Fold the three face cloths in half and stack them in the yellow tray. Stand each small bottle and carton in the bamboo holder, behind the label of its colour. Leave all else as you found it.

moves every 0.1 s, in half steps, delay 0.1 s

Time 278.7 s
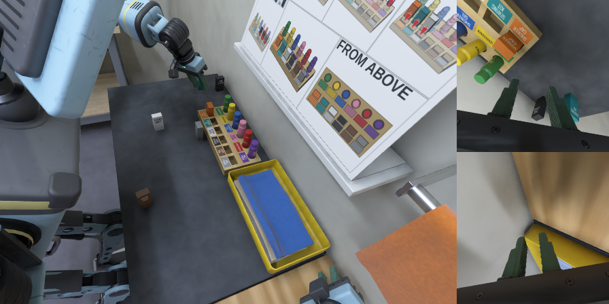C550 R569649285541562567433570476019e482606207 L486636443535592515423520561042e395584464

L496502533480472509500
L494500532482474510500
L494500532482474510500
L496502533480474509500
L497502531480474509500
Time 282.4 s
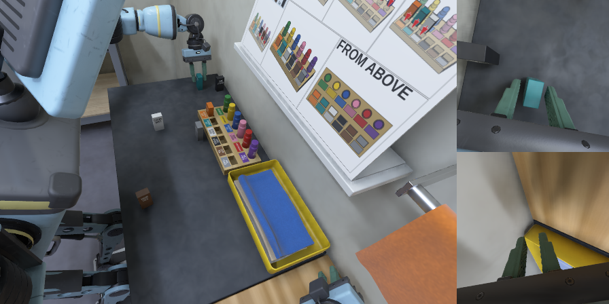C550 R569649285541562567433570476019e482606208 L481652477512594467406500465038e404595463

L500500500500500500496
hold
L500500500500500500496
hold
L500500500500500500496
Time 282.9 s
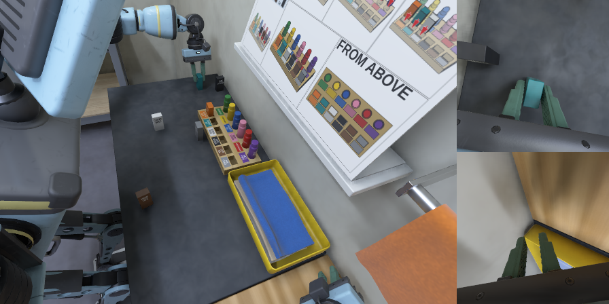C550 R569649285541562567433570476019e482606208 L481652477512594467406500465026e404595463

hold
L500500500500500500496
hold
L500500500500500500496
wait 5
L500492500
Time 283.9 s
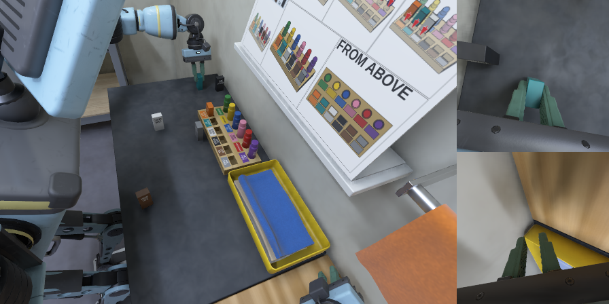C550 R569649285541562567433570476019e482606208 L481652477512594467406500465020e404595463

L500480500
L500468496503500499500
L502458489e494476498
L507450474e497472498
L513450461e498476496
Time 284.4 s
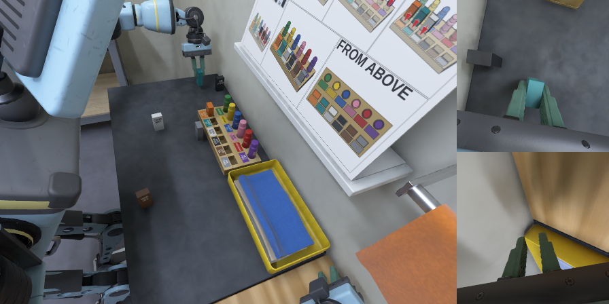C550 R569649285541562567433570476019e482606208 L482644475512594469406501465020e403592463

L516452453e500478496
L515452450
L516454446
L518462443
L520474439
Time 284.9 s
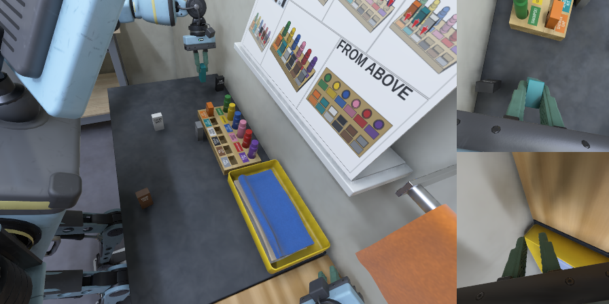C550 R569649285541562567433570476019e482606208 L486632461512594469406501465020e404586462

L521486435
L522496433
L523500431e518486490
L523500431
L521498430
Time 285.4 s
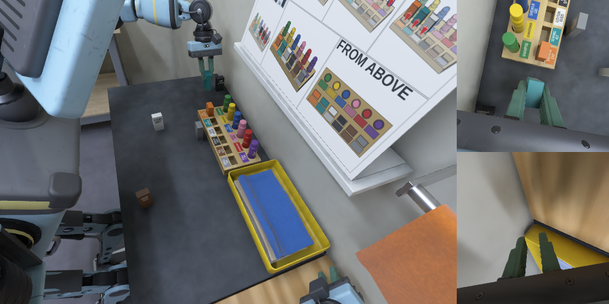C550 R569649285541562567433570476019e482606208 L492629443512594469406501465020e407583460

L521500430
L523502431497498501500
L523502431
L522504433500500500500
L517512444e524492485
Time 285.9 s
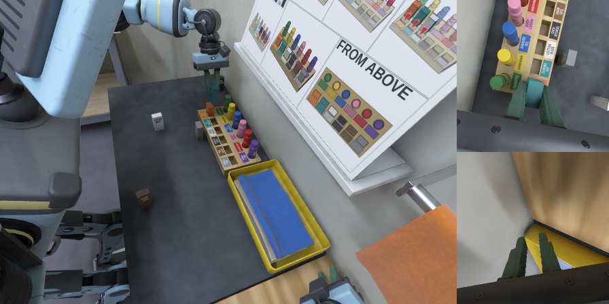C550 R569649285541562567433570476019e482606208 L498629424512594468407500464020e415581456

L513522458
L509530475
L503536488
L500534496
L500530500
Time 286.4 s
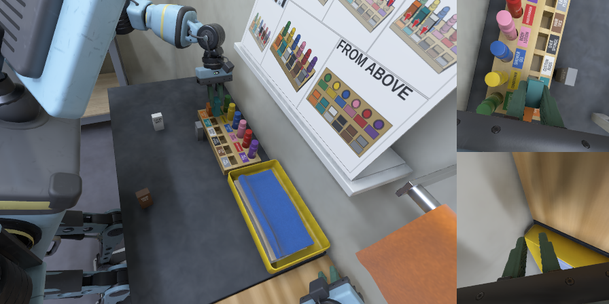C550 R569649285541562567433570476019e482606208 L501636415512594469406500465020e420582454

L500522500
L500514500
hold
hold
hold
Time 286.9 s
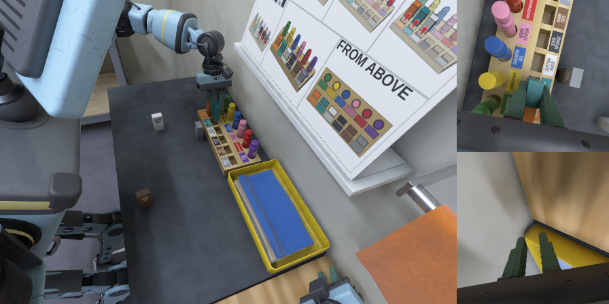C550 R569649285541562567433570476019e482606207 L501641415512594469406500465020e420584454

L500502500
L498506499500502500500
L497510498
L497510498498502499500
L498512499
L498512499
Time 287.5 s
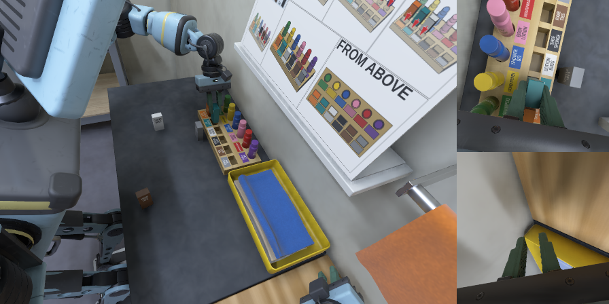C550 R569649285541562567433570476019e482606207 L500643415512594468406501466020e420585454

L500510500
L500510500
L500512500
L500500500
hold
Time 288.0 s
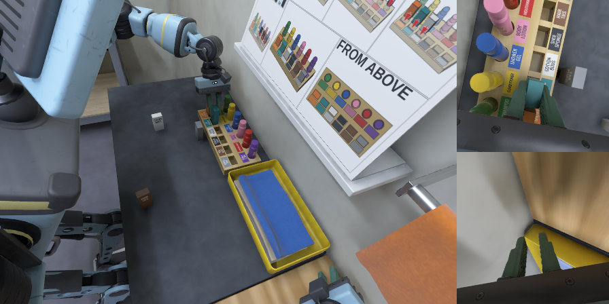C550 R569649285541562567433570476019e482606208 L500644415513594468406501466020e420586455

hold
hold
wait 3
L498502499
L498504499501502503500
L498508499
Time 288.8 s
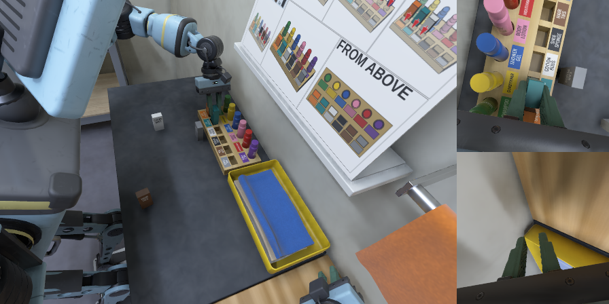C550 R569649285541562567433570476019e482606207 L500645415512594468406501466020e420586455

L500510500500500500500
L500510500
L498510499
L500510500
L500512500
